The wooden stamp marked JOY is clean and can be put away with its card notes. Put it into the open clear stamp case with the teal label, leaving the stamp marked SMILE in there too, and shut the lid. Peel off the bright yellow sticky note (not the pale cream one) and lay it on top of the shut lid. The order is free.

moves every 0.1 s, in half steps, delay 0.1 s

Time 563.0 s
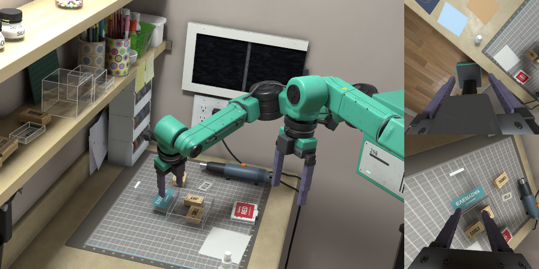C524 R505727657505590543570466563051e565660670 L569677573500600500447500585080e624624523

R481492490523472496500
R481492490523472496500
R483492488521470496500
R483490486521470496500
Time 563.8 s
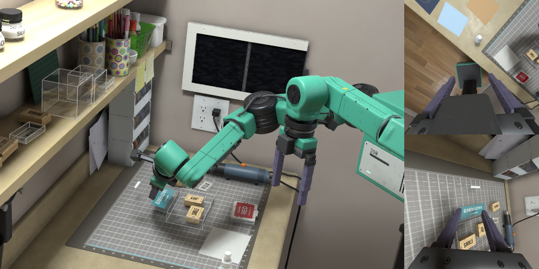C524 R496724652486572568535440571048e561664656 L570677573500600500447500585080e624624523

R479490486521472496500
R479494486519472496500
R481500488519474496500
R483516490514478498500
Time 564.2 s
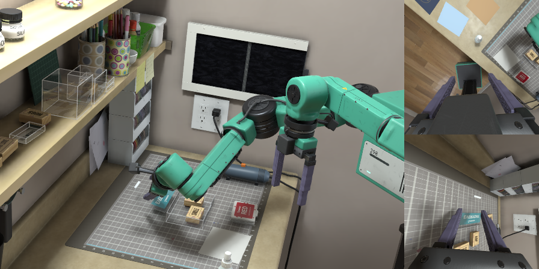C524 R490723648472561574515427566045e560665651 L570677573500600500447500585080e624624523

R483534494510486499500
R486538498504492500500
R492530499
R498516502500500500500
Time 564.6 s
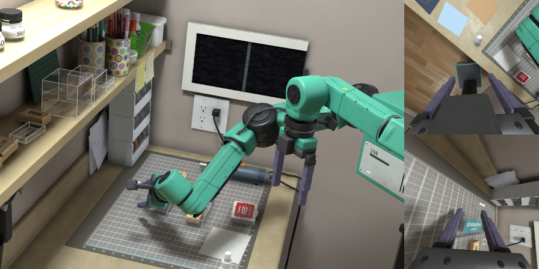C524 R486729647466556575509422562045e561669646 L569677573500600500447500585080e624624523

R502504500500500500500
hold
hold
R501502508
